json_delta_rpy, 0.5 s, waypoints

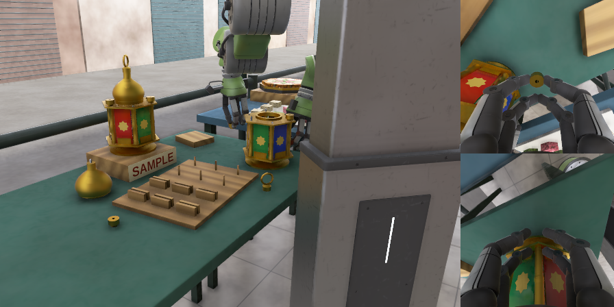R 392 -18 42, -13 35 -93, -93 -36 0, 17, tips 19 -17 147, 18 17 147, -18 16 146, -18 -16 146. L 472 137 101, 2 -12 -99, 99 17 0, 16, tips 18 15 146, 18 -17 146, -18 -3 146, -18 7 146. Base. Camera -697 400 422, 92 -19 -34, -20 -98 0

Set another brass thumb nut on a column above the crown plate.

{"right": {"position": {"x": -1.1, "y": -0.6, "z": -6.5}, "rotation": {"roll": -0.5, "pitch": -0.2, "yaw": 0.0}, "thumb": {"thumb_x": 0.0, "thumb_y": -0.1, "thumb_z": 0.0}, "index": {"index_x": 0.0, "index_y": 0.1, "index_z": 0.2}, "middle": {"middle_x": 0.0, "middle_y": 6.0, "middle_z": 3.0}, "ring": {"ring_x": 0.0, "ring_y": -2.5, "ring_z": 0.9}}, "left": {"position": {"x": 10.5, "y": 5.1, "z": 34.6}, "rotation": {"roll": 0.0, "pitch": -0.1, "yaw": 37.9}, "grip": 0.01, "thumb": {"thumb_x": 0.0, "thumb_y": -18.4, "thumb_z": -8.7}, "index": {"index_x": 0.0, "index_y": 26.6, "index_z": -12.7}, "middle": {"middle_x": 0.0, "middle_y": 27.7, "middle_z": -17.6}, "ring": {"ring_x": 0.0, "ring_y": -27.6, "ring_z": -16.6}}, "base": {"forward": 0.0, "left": -0.1, "turn_left": 0.0}}
